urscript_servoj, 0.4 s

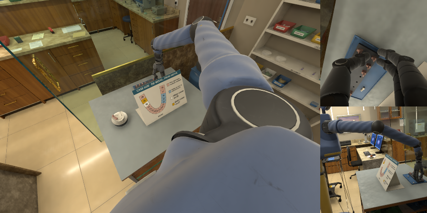R joints 87 54 -122 57 -59 16 -95, 806 -741 923, -1 1 -100, -97 -23 1, 18, tips 0 -21 177, 15 20 178, -15 19 178. Torso joints 918. Base. Head -45 52. Camera 111 -64 1726, 43 -43 -79, -71 -71 0
servoj([1.5169, 0.9418, -2.1264, 1.0028, -1.0359, 0.2831, -1.6603])
rq_move(225)
set_thumb([0.000, -0.021, 0.177])
set_index([0.015, 0.020, 0.178])
set_middle([-0.015, 0.019, 0.178])
set_torso([0.918])
set_base([0.000, 0.000, 0.0000])
set_head([-0.7866, 0.9064])

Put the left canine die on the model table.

servoj([1.5156, 0.9416, -2.1260, 1.0026, -1.0342, 0.2824, -1.6600])
rq_move(243)
set_thumb([0.000, -0.015, 0.177])
set_index([0.015, 0.015, 0.178])
set_middle([-0.015, 0.015, 0.178])
set_base([0.000, 0.000, 0.0001])
